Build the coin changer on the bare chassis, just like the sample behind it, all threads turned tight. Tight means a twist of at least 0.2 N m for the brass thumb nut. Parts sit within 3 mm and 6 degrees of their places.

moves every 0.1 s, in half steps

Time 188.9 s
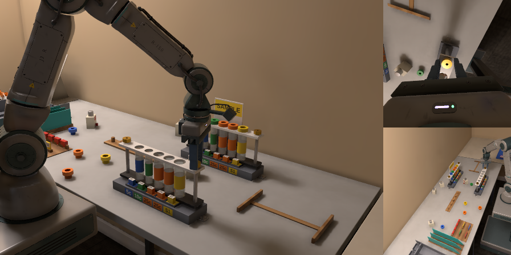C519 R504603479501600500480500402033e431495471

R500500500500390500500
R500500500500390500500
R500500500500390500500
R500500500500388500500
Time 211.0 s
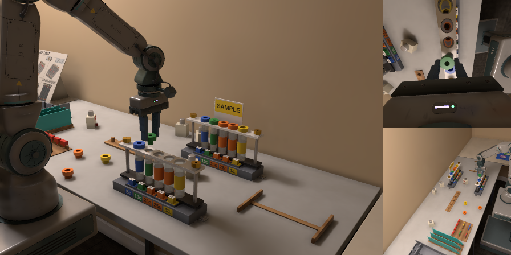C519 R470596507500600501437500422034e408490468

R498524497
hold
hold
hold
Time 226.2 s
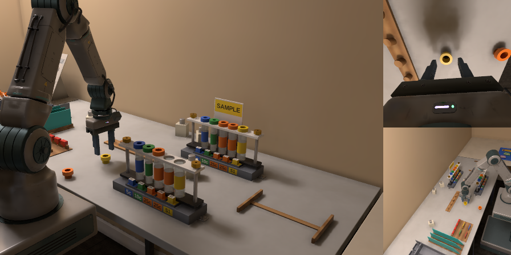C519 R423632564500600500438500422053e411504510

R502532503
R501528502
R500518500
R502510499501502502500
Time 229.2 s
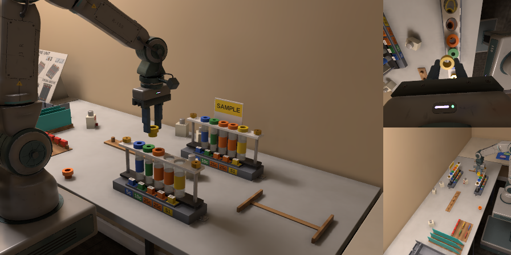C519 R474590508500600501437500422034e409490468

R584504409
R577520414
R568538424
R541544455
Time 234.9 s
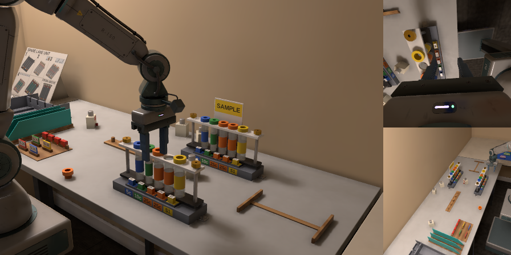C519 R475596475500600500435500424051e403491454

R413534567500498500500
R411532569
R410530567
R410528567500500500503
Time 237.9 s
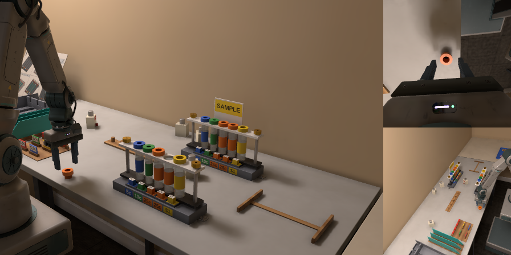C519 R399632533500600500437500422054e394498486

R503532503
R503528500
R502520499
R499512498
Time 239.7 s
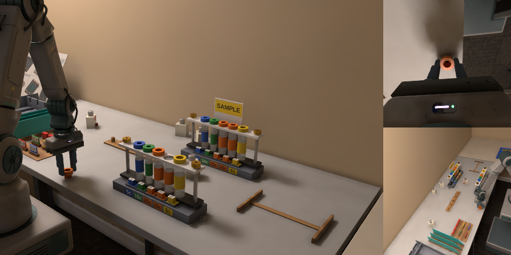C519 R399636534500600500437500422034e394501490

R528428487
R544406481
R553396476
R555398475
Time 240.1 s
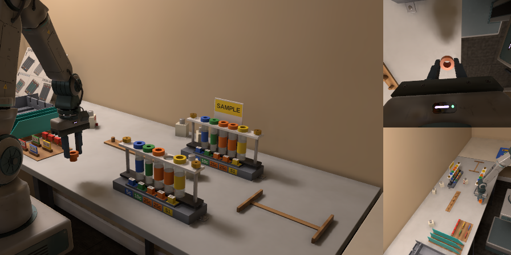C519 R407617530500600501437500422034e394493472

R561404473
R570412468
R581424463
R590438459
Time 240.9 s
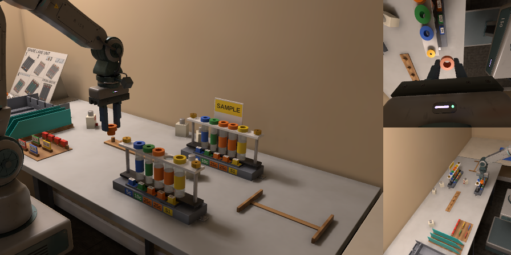C519 R444591513499600500437500422034e394490454

R608498449
R608500449
R607500450
R605504451
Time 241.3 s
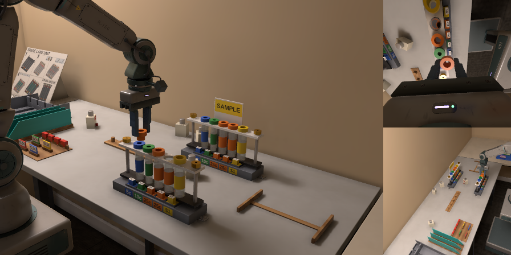C519 R467590502499600500437500422034e402491460

R599520454
R586536460
R552542475
R519536492
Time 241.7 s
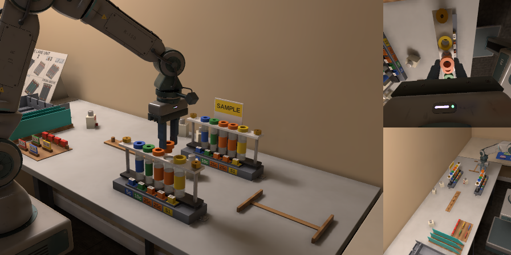C519 R485597494499600500437500422034e414495466

R500520500
hold
hold
hold
R498502501
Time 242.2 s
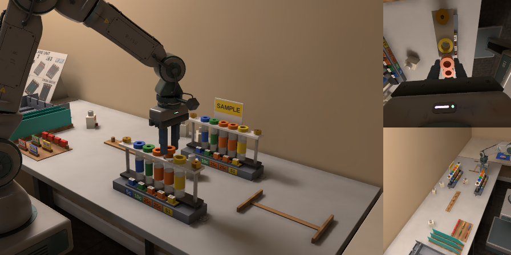C519 R485599494500600500437500422034e415496467

R497506500
R497508500
R500508500
R500506500
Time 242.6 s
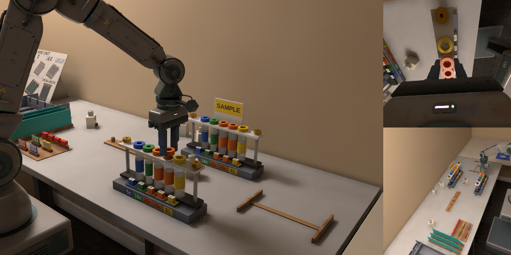C519 R485601494500600500437500422034e415496467

R500504500
R500504500
R500506500
R500506500
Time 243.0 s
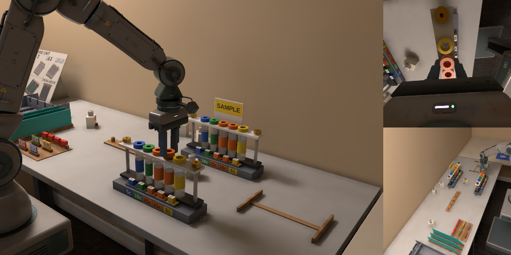C519 R485602494500600500437500422034e416496467

R500506500
R500508500
R502508499
R502506499
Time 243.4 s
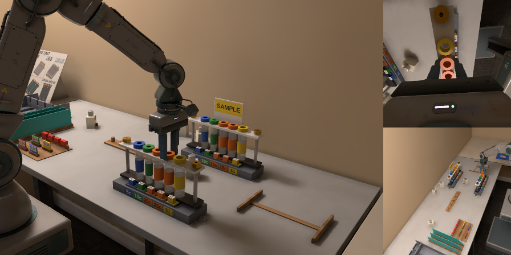C519 R485604494500600500437500422034e417497468

R500502500
hold
hold
R500500500500500500514
hold
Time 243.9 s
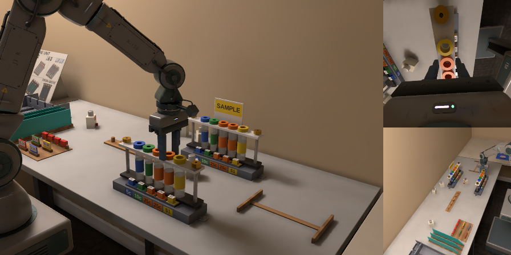C519 R485604494500600500437500422048e417497468

hold
hold
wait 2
R500476500
R500446500
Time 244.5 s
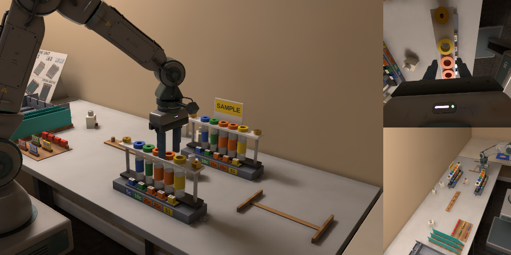C519 R485600494500600500437500422048e416496467

R500416500
R500404500
R501414502
R500434500
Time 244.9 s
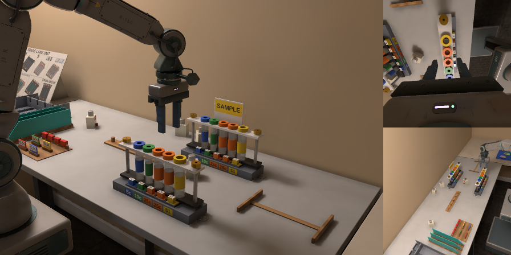C519 R485583494500600500437500422048e410493462

R500464500
hold
hold
hold
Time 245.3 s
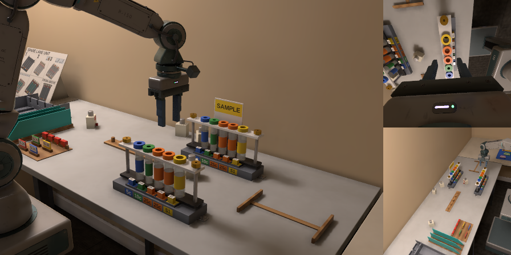C519 R485579494500600500437500422048e408493461

hold
hold
hold
hold
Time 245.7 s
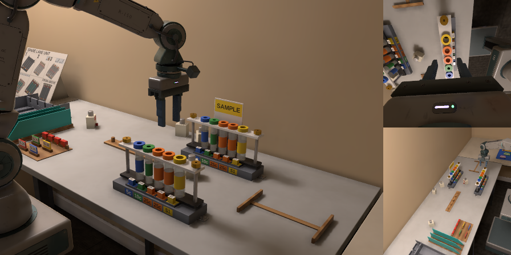C519 R485579494500600500437500422048e408493461

hold
hold
hold
hold
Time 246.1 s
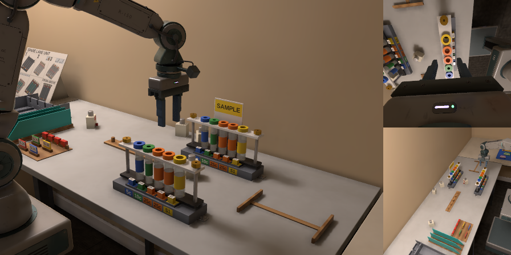C519 R485579494500600500437500422048e408493461

done
